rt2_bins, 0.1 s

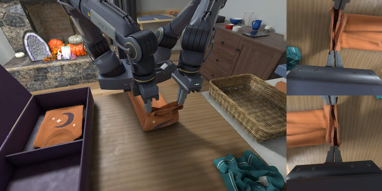R 526 -35 138, 0 7 -100, 100 7 0, 2. L 519 93 138, 0 -7 -100, -100 -7 0, 3. Base. Camera 888 -129 485, -77 17 -61, 23 97 -3

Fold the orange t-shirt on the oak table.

0 122 127 132 128 128 128 255 122 128 132 128 128 128 255 128 128 128
